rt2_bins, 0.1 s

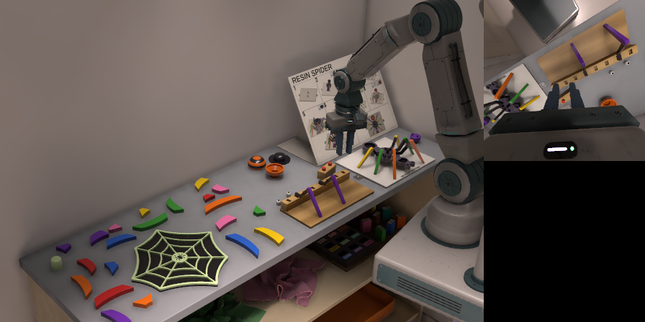R 453 -107 142, -1 -1 -100, 54 84 -1, 20. Base. Camera -399 1454 1108, 54 -68 -50, -78 -62 0

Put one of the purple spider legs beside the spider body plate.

0 128 140 127 128 128 146 209 128 128 128
